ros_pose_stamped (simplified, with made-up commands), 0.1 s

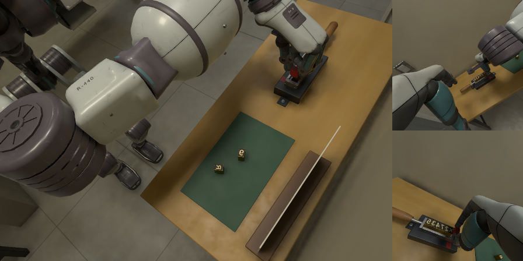R 707 359 84, 5 1 -100, 99 -11 5, 5, tips 22 39 152, 24 74 155, 9 55 79. L 538 527 253, 0 0 -100, -100 0 0, 119, tips 21 14 152, 30 -128 154, 6 -130 154. Camera 851 -45 582, -41 26 -87, 76 62 -18
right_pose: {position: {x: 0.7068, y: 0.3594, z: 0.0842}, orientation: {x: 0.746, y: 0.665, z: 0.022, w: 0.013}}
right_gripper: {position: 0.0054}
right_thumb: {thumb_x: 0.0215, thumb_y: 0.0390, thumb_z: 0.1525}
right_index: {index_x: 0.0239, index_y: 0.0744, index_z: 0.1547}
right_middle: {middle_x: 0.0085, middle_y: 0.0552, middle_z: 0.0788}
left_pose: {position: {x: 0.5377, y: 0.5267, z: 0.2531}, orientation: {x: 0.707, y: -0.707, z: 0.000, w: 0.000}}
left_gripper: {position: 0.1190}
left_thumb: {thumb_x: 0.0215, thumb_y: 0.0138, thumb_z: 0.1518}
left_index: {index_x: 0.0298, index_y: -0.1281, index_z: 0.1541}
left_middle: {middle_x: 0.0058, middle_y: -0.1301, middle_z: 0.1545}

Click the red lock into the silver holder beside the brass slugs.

right_pose: {position: {x: 0.7069, y: 0.3593, z: 0.0752}, orientation: {x: 0.746, y: 0.665, z: 0.022, w: 0.013}}
right_gripper: {position: 0.0000}
right_thumb: {thumb_x: 0.0226, thumb_y: 0.0493, thumb_z: 0.1496}
right_index: {index_x: 0.0251, index_y: 0.0634, index_z: 0.1516}
right_middle: {middle_x: 0.0085, middle_y: 0.0552, middle_z: 0.0786}
left_pose: {position: {x: 0.5377, y: 0.5266, z: 0.2532}, orientation: {x: 0.707, y: -0.707, z: 0.000, w: 0.000}}
left_thumb: {thumb_x: 0.0214, thumb_y: 0.0135, thumb_z: 0.1519}
left_index: {index_x: 0.0297, index_y: -0.1290, index_z: 0.1544}
